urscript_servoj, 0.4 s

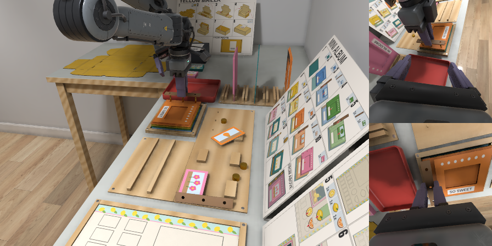R joints -8 9 -34 90 -12 -78 -94, 297 -73 63, 0 0 -100, -64 -77 0, 19. L joints 16 29 -48 70 -59 8 143, 324 57 107, -14 -82 -55, -82 41 -40, 94. Torso joints 773. Base. Camera -50 -876 463, 34 79 -52, 90 -43 -5
servoj([-0.1398, 0.1493, -0.5878, 1.5705, -0.2177, -1.3662, -1.6333]) # right
rq_move(203) # right
servoj([0.2778, 0.5104, -0.8427, 1.2303, -1.0312, 0.1477, 2.5023]) # left
rq_move(0) # left
set_torso([0.773])
set_base([0.000, 0.000, 0.0000])

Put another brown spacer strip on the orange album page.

servoj([-0.1282, 0.1427, -0.5860, 1.5329, -0.2206, -1.3502, -1.6349]) # right
rq_move(230) # right
set_base([0.000, 0.000, 0.0002])
